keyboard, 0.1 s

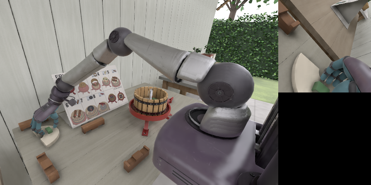R -416 438 495, -12 98 13, -58 3 -81, 40, tips 15 19 124, 21 74 126, 4 74 125, -12 75 121, -28 77 109. Base. Camera 1233, 2 41 91, 100 -6 0

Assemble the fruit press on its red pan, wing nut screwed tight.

> x23
